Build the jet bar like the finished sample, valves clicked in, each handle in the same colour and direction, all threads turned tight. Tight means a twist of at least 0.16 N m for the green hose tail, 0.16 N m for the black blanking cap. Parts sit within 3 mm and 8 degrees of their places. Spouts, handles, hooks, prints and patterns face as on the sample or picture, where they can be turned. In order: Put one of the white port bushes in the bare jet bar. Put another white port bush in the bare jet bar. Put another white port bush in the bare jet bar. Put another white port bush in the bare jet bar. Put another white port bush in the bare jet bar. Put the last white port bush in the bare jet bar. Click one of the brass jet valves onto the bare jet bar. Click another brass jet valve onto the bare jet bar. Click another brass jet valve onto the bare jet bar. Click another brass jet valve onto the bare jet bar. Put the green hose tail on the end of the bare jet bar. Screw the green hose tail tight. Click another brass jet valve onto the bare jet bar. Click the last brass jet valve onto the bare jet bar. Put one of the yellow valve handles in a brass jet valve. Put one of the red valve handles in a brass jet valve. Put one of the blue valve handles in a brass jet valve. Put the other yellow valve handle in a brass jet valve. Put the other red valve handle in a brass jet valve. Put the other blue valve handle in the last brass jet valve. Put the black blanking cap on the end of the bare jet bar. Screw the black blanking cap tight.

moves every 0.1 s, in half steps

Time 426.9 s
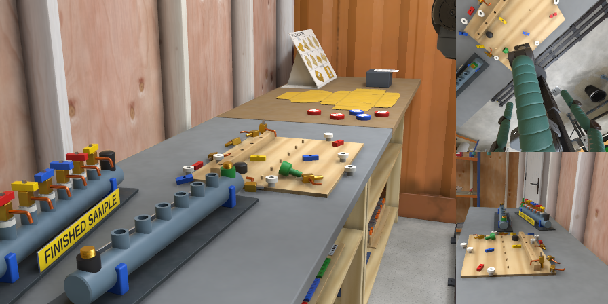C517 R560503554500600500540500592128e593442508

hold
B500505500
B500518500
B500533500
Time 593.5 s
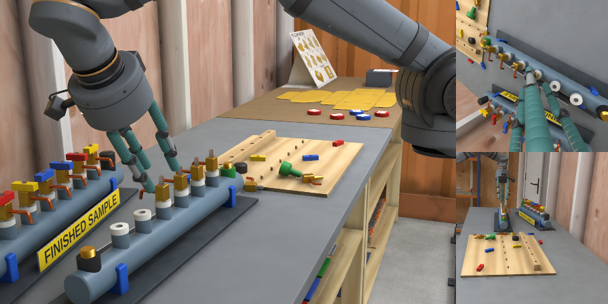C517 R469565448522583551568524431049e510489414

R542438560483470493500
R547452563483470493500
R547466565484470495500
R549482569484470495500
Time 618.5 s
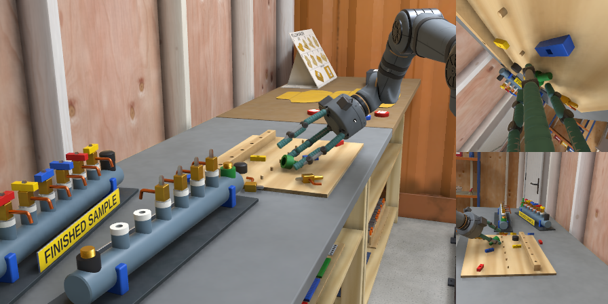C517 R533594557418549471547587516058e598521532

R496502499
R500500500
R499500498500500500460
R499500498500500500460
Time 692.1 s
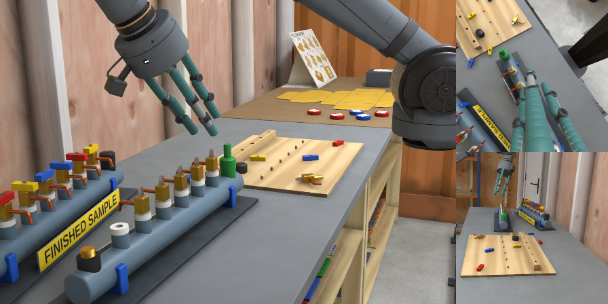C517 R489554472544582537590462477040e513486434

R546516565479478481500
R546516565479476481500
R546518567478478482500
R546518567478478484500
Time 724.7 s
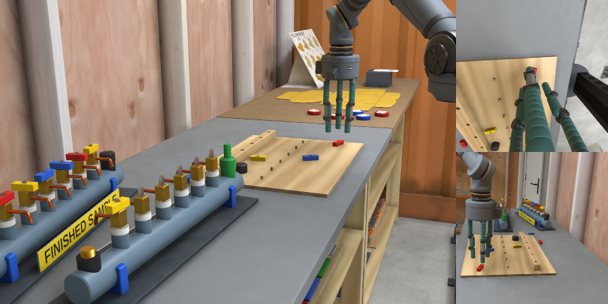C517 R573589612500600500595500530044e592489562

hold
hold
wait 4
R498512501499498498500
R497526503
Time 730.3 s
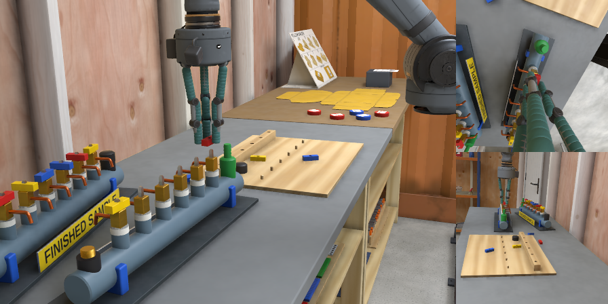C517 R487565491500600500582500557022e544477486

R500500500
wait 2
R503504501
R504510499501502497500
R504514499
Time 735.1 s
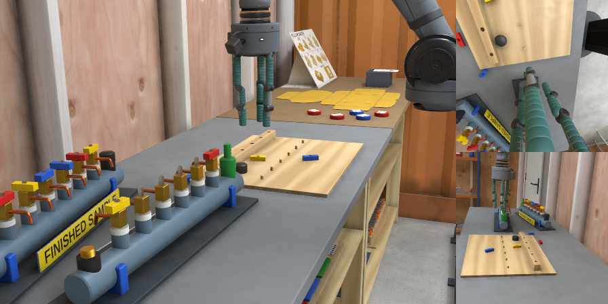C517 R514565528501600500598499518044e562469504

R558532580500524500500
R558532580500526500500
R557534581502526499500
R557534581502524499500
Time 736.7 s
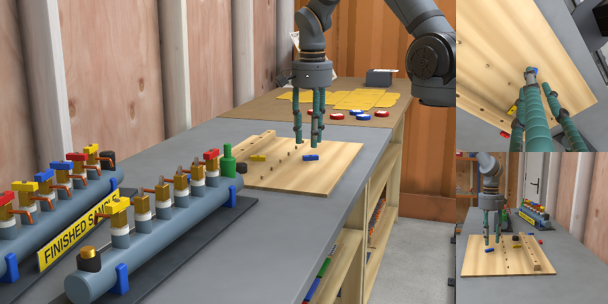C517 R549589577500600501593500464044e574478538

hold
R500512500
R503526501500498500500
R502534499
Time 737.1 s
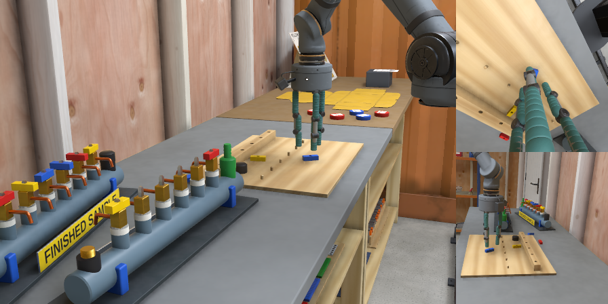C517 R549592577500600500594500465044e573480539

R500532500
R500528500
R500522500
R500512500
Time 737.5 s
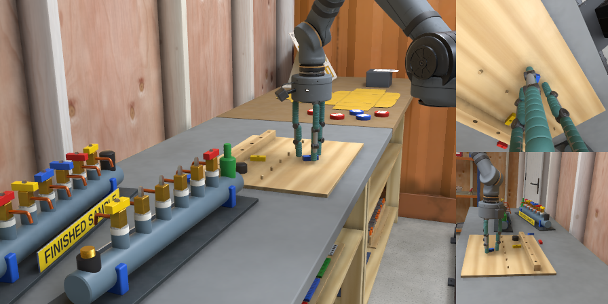C517 R549598577500600500594500465044e571483542

hold
hold
R500500500500500500460
R500500500500500500460
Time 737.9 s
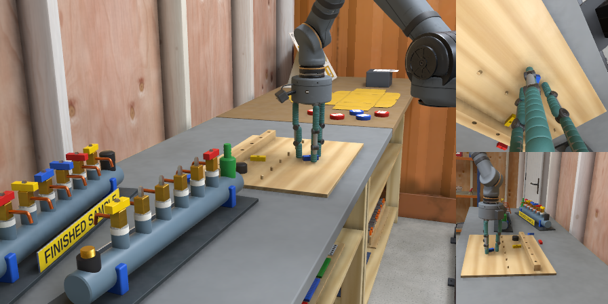C517 R549599577500600500594500465040e571483542

R500500500500500500460
R500500500500500500463
hold
hold
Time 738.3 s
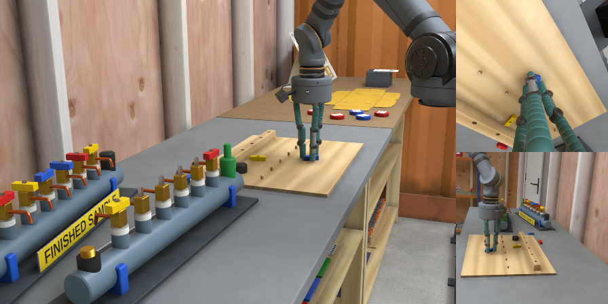C517 R549599577500600500594500465023e571483542

hold
hold
hold
hold
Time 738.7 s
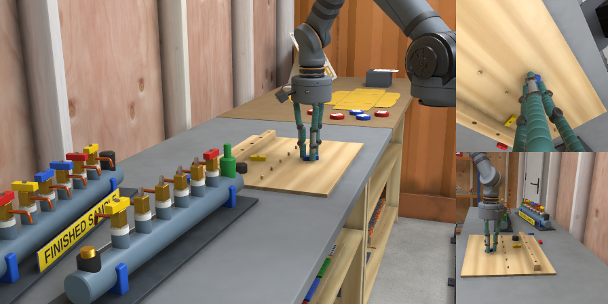C517 R549599577500600500594500465022e571483542

R499478498500496500500
R496454493500494500500
R480440471500490500500
R466436450499484498500
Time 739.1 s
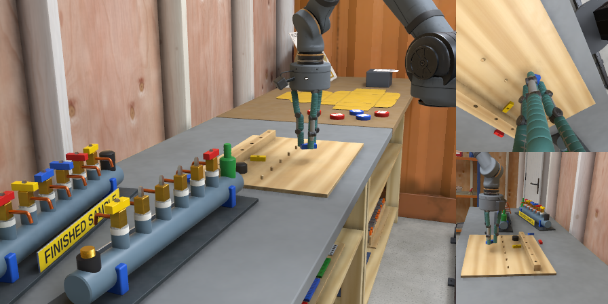C517 R546588573500600501596501471022e572478537

R457434436499480498500
R454438433499480498500
R452446427497480499500
R449454424497480499500
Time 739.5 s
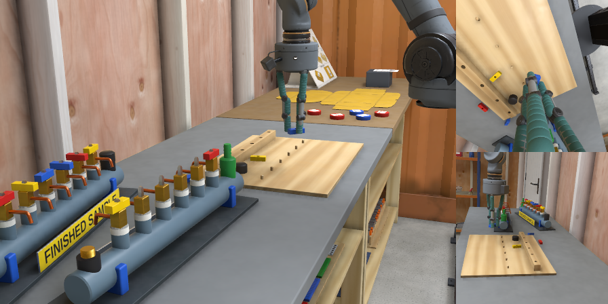C517 R536575557501600501599500486022e571471523

R447462422498480501500
R445468419498480501500
R445474417500480500500
R445480417500480500500
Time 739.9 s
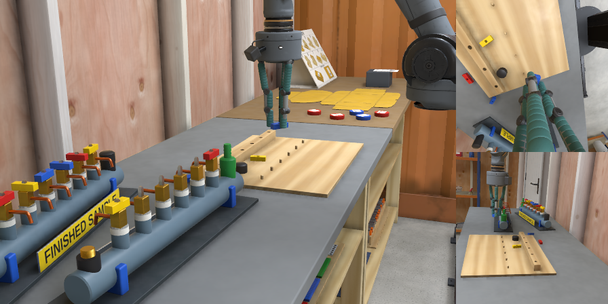C517 R524568539500600501600500502022e568468510

R444484415498480501500
R442484415498482501500
R442484415498482501500
R442486415500480500500
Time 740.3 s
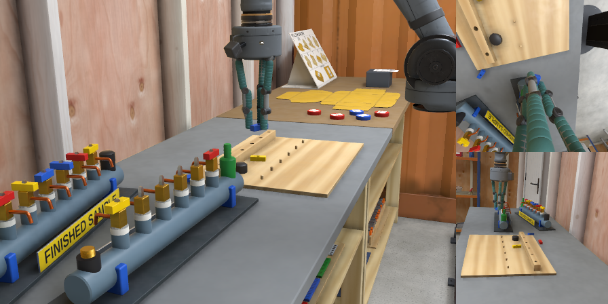C517 R511565520501600501599499516022e562468500

R444486415500480500500
R444486413498480501500
R442486415498480501500
R443486417498482501500
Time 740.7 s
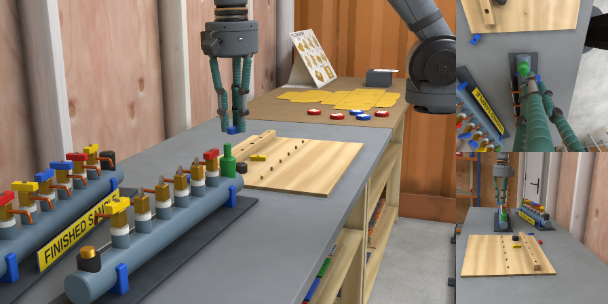C517 R499562501501600500595499531022e555471491

R442488415498482501500
R444492413501480502500
R444496413501480502500
R442500415499480503500
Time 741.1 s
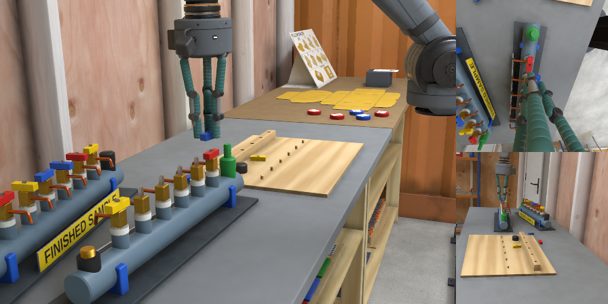C517 R487560482501600501589499545022e545476481

R443510417498480501500
R447520422498482501500
R458520440501486502500
R473514460501490502500
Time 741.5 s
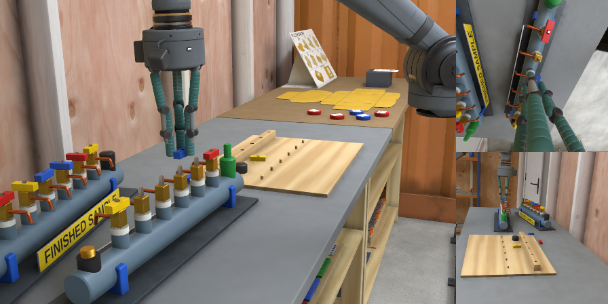C517 R477564467501600501583499555022e535485472

R486506481
hold
R500500500498500501500
hold
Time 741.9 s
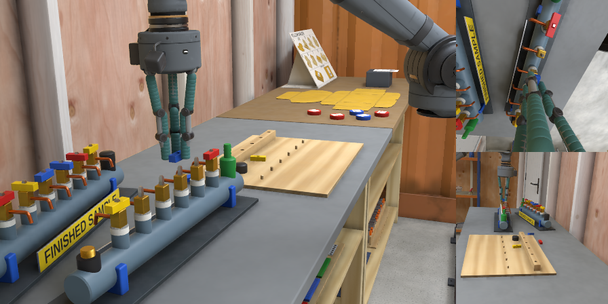C517 R475564465500600500583500556022e534487471

hold
hold
R500512500500502500500
R502522499
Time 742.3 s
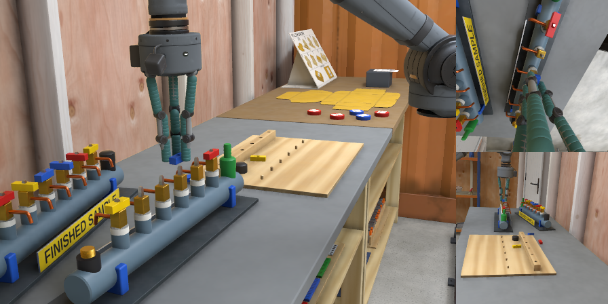C517 R476566465501600500583500556022e534487471

R500524500500502500500
R500518500
R500512500
hold
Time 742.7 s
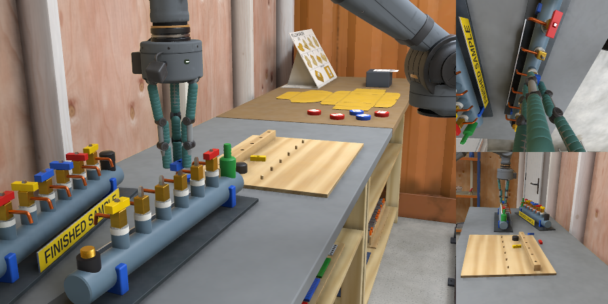C517 R476568465500600500583500555022e534487471

hold
R500518500
R500524500
R500526500
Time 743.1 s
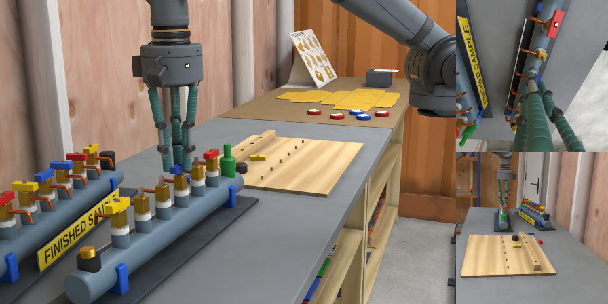C517 R476570466500600500583500555022e534487471

R500526500
R500526500
R500526500
hold
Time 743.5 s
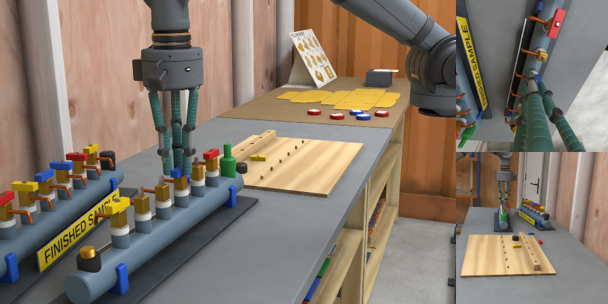C517 R476571466500600500583500555022e533488471

hold
R500520500
R500512500
R500504500
R500500500
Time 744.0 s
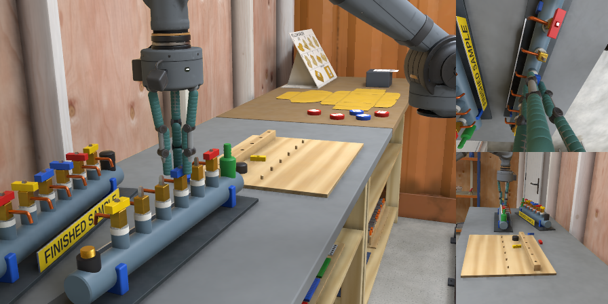C517 R476571466500600500583500555022e533487471

R500498500
hold
hold
R500498500500500500511
hold
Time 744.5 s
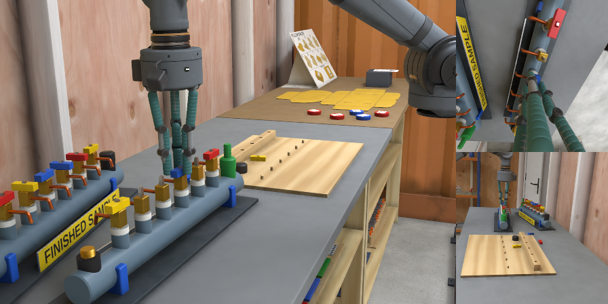C517 R476571466500600500583500555023e533487471

hold
hold
hold
hold
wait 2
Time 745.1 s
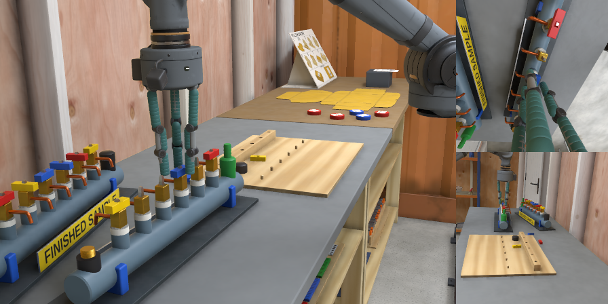C517 R476571466500600500583500555033e533487471

R501478504
R505458515502502499503
R517456547500504500500
R529466579500506500500
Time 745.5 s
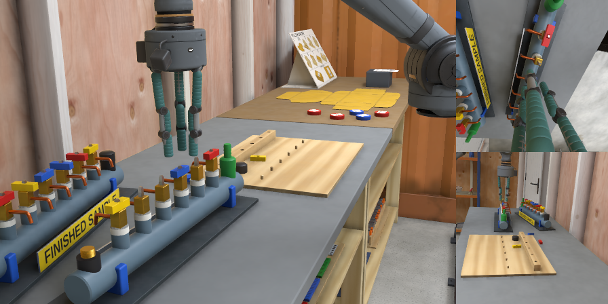C517 R478563472500600500585500553033e536485473

R535476598500508500500
R535486600499508498503
R537498599499506498500
R535508600502506499500
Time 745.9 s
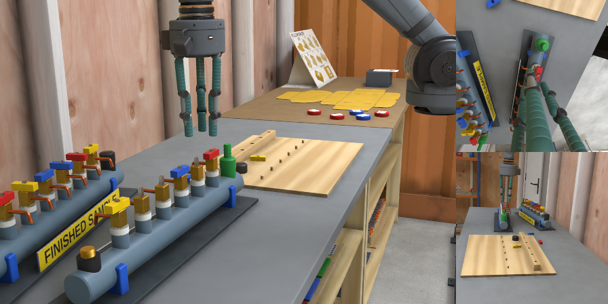C517 R486561495500600500587500549036e543479486

R535514598502508499500
R537518598500508500500
R537524598500508500500
R535526598500508500500
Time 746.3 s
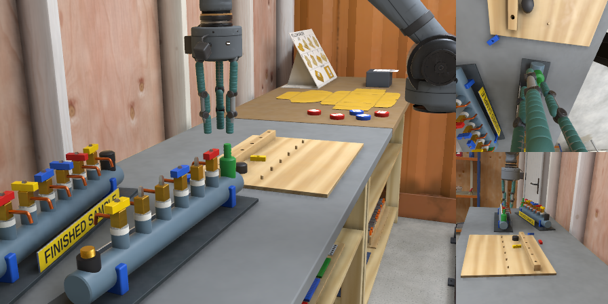C517 R494565516500600500590500543036e548477498

R534526596502506499500
R534526596502506499500
R534526596500506500500
R534526596500508500500
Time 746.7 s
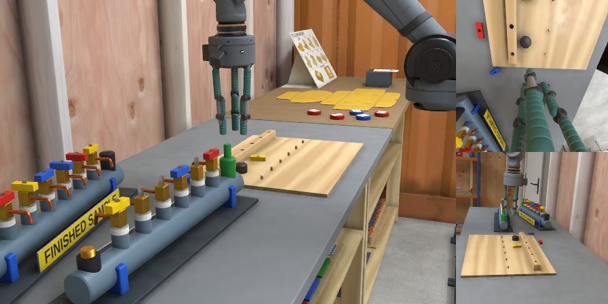C517 R501571538500600500592500539036e550479510

R534528596502508499500
R534532596502508499500
R534536594500506500500
R533538592501506502500
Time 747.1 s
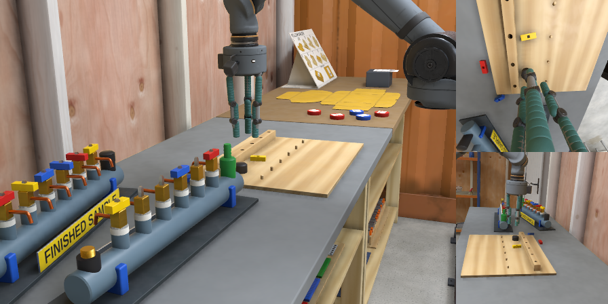C517 R509579559501600500594499534036e552484524

R532544589503508501500
R527548582503506501500
R522542562502504499500
R515530541500504500500
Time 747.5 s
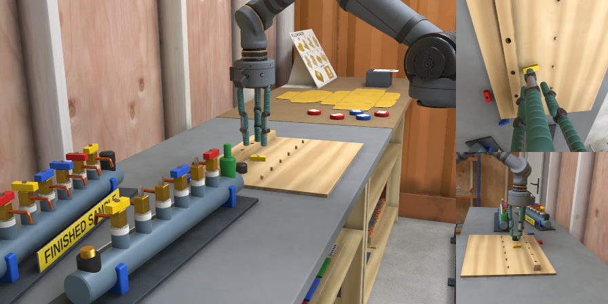C517 R514588575501600500595499530036e554492536

R506514519
hold
R498500501
hold
R500500500
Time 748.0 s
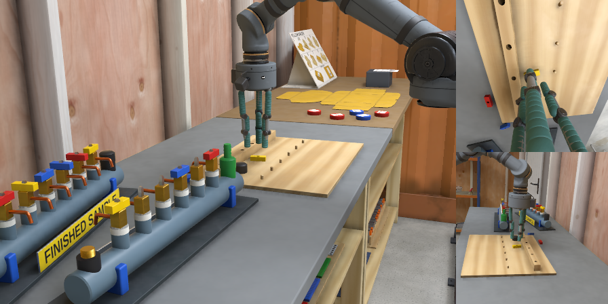C517 R515589576501600501596499529036e554494539

hold
R501502497
R501518497502498499500
R503536497503496501500
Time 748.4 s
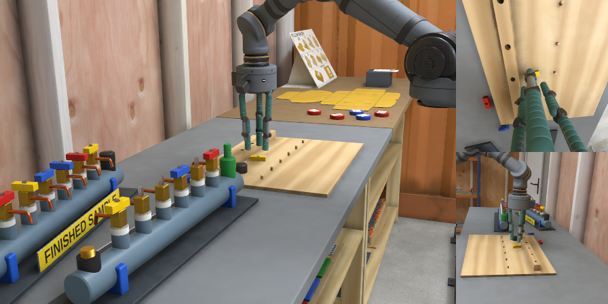C517 R515592576501600501595499531036e554494538

R502542499
R503536501500498500500
R502522499
hold
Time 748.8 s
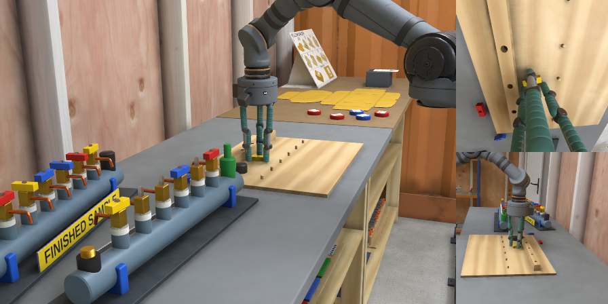C517 R515598576500600501595499532036e553496539

R500500500
R500500500500500500464
R500500500
hold
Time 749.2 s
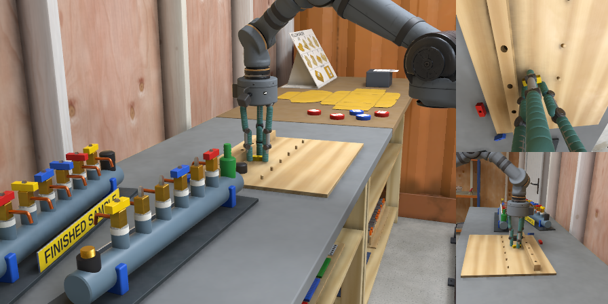C517 R515598576500600501595499532027e553496539

hold
hold
hold
hold
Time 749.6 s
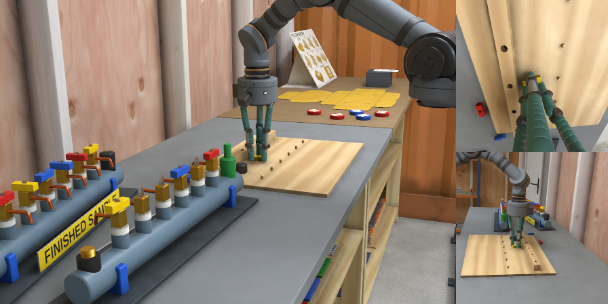C517 R515598576500600501595499532022e553496539

hold
hold
hold
R499476498
R498454492500502500500
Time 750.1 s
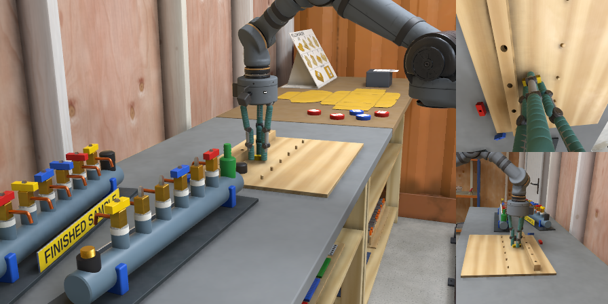C517 R515597576500600501595499532022e553495539

R489444466500504500500
R478444436500506500500
R469446415499506498500
R470450409499506498500
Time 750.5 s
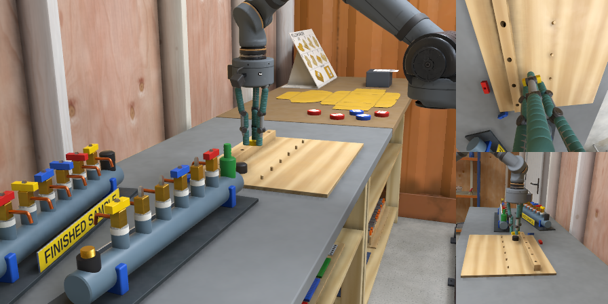C517 R511584564500600502596500528022e553486529

R469456407497506499500
R469460407497506499500
R468462405498506501500
R468464403500506500500
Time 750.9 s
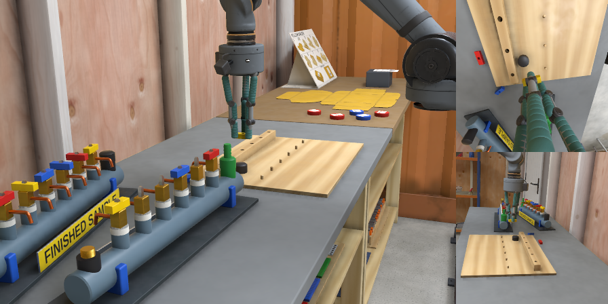C517 R504575543500600501597500523022e552479514

R468466403499506498500
R468468403497506499500
R468468405498506501500
R468468405498506501500
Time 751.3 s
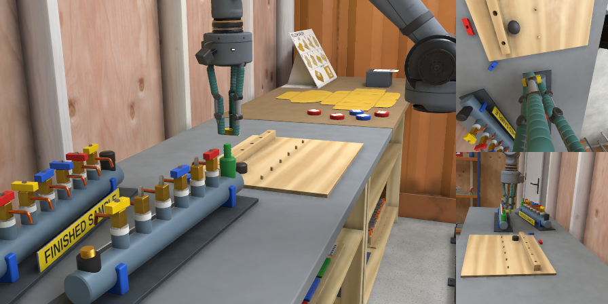C517 R497567522500600501598500519022e550476501

R467470401500506500500
R465474402500508500500
R465480402500508500500
R465488400498506501500
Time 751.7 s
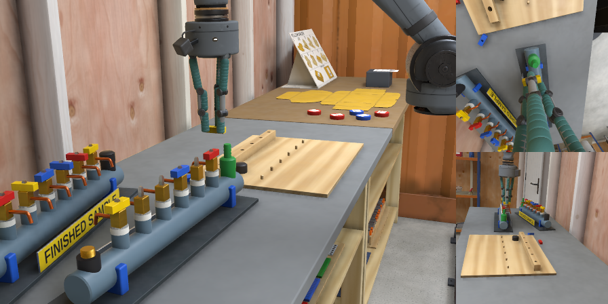C517 R490561500500600501599500513022e547476488

R467502401498506501500
R469516407498506501500
R475518426
R483514453500502500500
